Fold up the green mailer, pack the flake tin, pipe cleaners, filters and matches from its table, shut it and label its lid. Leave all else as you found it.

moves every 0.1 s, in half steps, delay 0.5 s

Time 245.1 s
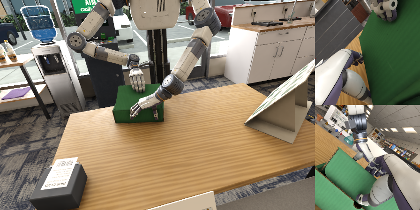C532 R470602453512584447519446418061t515509625i521585625m504585625r487586622l472588609e383541493 L474619417479598501598521496096t515512623i521402626m504394625r487393622l472397603e552525455

R500524511520500504500 L499500491i499490497
R500520506516500504500i500499500 L500500496
R501514503511500504500i500498500m499497501
R500510500i500497500m499496501e506496490 Li500498500
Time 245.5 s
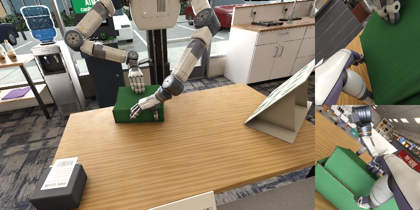C532 R468604456509592461521460411075t514503624i521594625m504592625r487591622l472592608e381538491 L474620415479598501598521496096t515512623i522406627m504394625r487393622l472397603e551526455

Rm500495501
R500502500503500499500m500495500
Rm500495500 L500500500
Rm500495500
